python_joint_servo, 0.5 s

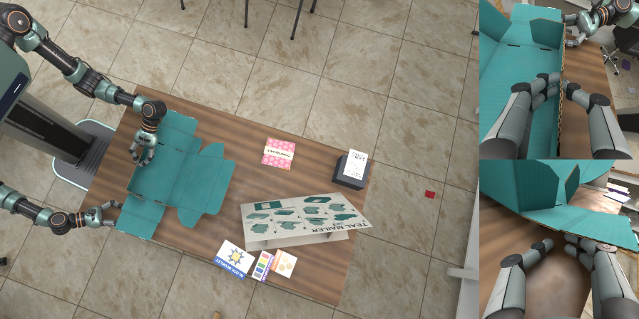R joints -7 12 94 74 -41 8, 547 -167 18, 73 59 -35, 67 -71 20, 17, tips 0 -18 145, 12 16 146, -12 16 146. L joints 22 -2 83 54 -99 27, 526 36 83, -2 -81 -58, -97 -14 22, 0, tips 0 8 144, 12 -5 145, -12 -7 146. Torso joints 710. Base. Camera 1028 -61 1327, -11 22 -97, 90 43 -1
right.servo_j([-0.120, 0.210, 1.641, 1.294, -0.719, 0.133])
right.gripper.move(0.017)
right.move_thumb(0.000, -0.018, 0.145)
right.move_index(0.012, 0.016, 0.146)
right.move_middle(-0.012, 0.016, 0.146)
left.servo_j([0.377, -0.029, 1.441, 0.937, -1.728, 0.468])
left.gripper.move(0.000)
left.move_thumb(0.000, 0.008, 0.144)
left.move_index(0.012, -0.005, 0.145)
left.move_middle(-0.012, -0.007, 0.146)
torso.move(0.710)
base.move(0.000, 0.000, 0.000)

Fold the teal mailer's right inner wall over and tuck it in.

right.servo_j([0.016, 0.250, 1.586, 1.295, -0.938, 0.008])
right.gripper.move(0.033)
right.move_thumb(0.000, -0.025, 0.145)
right.move_index(0.012, 0.029, 0.146)
right.move_middle(-0.012, 0.025, 0.146)
left.servo_j([0.238, -0.035, 1.496, 0.903, -1.569, 0.243])
left.move_thumb(0.000, -0.021, 0.126)
left.move_index(0.012, 0.016, 0.133)
left.move_middle(-0.012, 0.019, 0.132)
